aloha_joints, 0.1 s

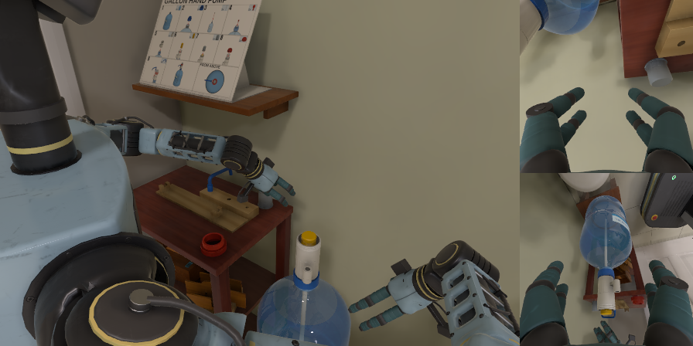R joints 71 40 -86 73 110 -62 -159, 545 -129 894, -2 54 -84, -100 -3 0, 112, tips 19 -66 131, 19 66 131, -19 66 131, -19 -66 131. L joints 54 61 -67 115 35 -69 -24, 559 263 958, 64 8 -76, -14 99 0, 58, tips 18 37 131, 19 -37 131, -19 -37 131, -19 37 131. Torso joints 738. Base. Camera 79 -408 1453, 47 75 -46, 85 -53 -1
[0.936, 1.065, -1.163, 2.011, 0.603, -1.205, -0.419, 0.52, 0.018, 0.037, 0.131, 0.019, -0.037, 0.131, -0.019, -0.037, 0.131, -0.019, 0.037, 0.131, 1.237, 0.698, -1.509, 1.274, 1.917, -1.089, -2.778, 1.00, 0.019, -0.066, 0.131, 0.019, 0.066, 0.131, -0.019, 0.066, 0.131, -0.019, -0.066, 0.131, 0.738, 0.000, 0.000, 0.000]

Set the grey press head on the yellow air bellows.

[0.916, 1.152, -1.190, 1.904, 0.562, -1.099, -0.349, 0.52, 0.018, 0.037, 0.131, 0.019, -0.038, 0.131, -0.019, -0.037, 0.131, -0.019, 0.037, 0.131, 1.239, 0.699, -1.509, 1.276, 1.917, -1.090, -2.776, 1.00, 0.019, -0.066, 0.131, 0.019, 0.066, 0.131, -0.019, 0.066, 0.131, -0.019, -0.066, 0.131, 0.737, 0.000, 0.000, 0.000]
